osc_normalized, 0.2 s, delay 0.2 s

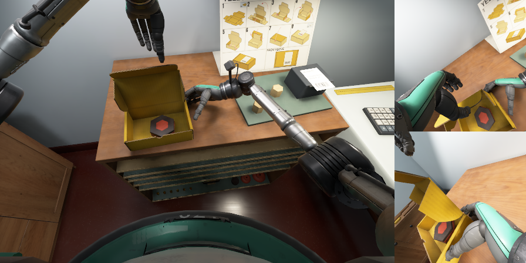R 490 39 891, -61 70 -38, 79 59 -19, 96, tips 15 -12 123, 21 106 124, 4 107 125, -13 107 121, -28 105 102. L 518 99 1092, -16 -4 -99, -96 -22 17, 52, tips 16 -13 125, 21 -80 125, 4 -80 126, -12 -81 122, -27 -83 109. Base. Head 0 54. Camera 97 0 1358, 53 0 -85, 0 -100 0

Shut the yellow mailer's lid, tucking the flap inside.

[0.000, 0.000, 0.000, 0.000, 0.000, 0.000, -1.00, 0.000, 0.000, 0.000, 0.000, 0.000, 0.000, 0.000, 0.000, 0.000, 0.000, 0.000, 0.000, 0.000, 0.000, 0.000, 0.010, 0.000, -0.039, 0.000, 0.000, 0.000, -0.09, 0.000, 0.000, 0.000, 0.000, 0.000, 0.000, 0.000, 0.000, 0.000, 0.000, 0.000, 0.000, 0.000, 0.000, 0.000, 0.000, 0.000, 0.000, 0.000, 0.000]
